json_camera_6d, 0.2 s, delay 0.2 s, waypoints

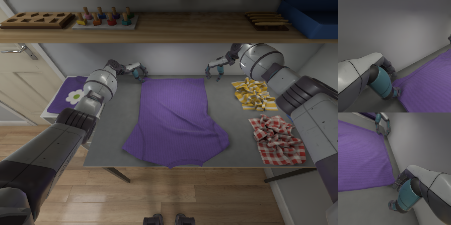R 313 -247 945, 9 64 76, -78 -43 46, 40, tips 21 27 153, 30 88 155, 6 88 155. L -187 -266 1002, 48 46 75, -30 89 -35, 36, tips 21 -30 153, 30 -86 154, 6 -86 154. Base. Head 0 54. Camera 1488, 0 -58 -81
{"right": {"position": [0.313, -0.247, 0.945], "rotation": [-0.624, 0.632, -0.460, -0.776, -0.435, 0.456], "gripper": 0.040, "thumb": [0.021, 0.027, 0.153], "index": [0.030, 0.088, 0.155], "middle": [0.006, 0.088, 0.155]}, "left": {"position": [-0.187, -0.266, 1.002], "rotation": [0.823, 0.060, -0.565, -0.302, 0.888, -0.346], "gripper": 0.036, "thumb": [0.021, -0.030, 0.153], "index": [0.030, -0.086, 0.154], "middle": [0.006, -0.086, 0.154]}, "base": [0.000, 0.000, 0.000], "head": [0.000, 0.948]}

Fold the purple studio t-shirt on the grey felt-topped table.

{"right": {"position": [0.313, -0.247, 0.946], "rotation": [-0.624, 0.632, -0.460, -0.776, -0.435, 0.456], "gripper": 0.041, "thumb": [0.021, 0.027, 0.153], "index": [0.029, 0.088, 0.155], "middle": [0.006, 0.088, 0.155]}, "left": {"position": [-0.197, -0.276, 0.979], "rotation": [0.845, 0.225, -0.485, -0.434, 0.818, -0.377], "gripper": 0.038, "thumb": [0.021, -0.030, 0.154], "index": [0.030, -0.087, 0.154], "middle": [0.006, -0.088, 0.155]}, "base": [0.000, 0.000, 0.000], "head": [0.000, 0.947]}
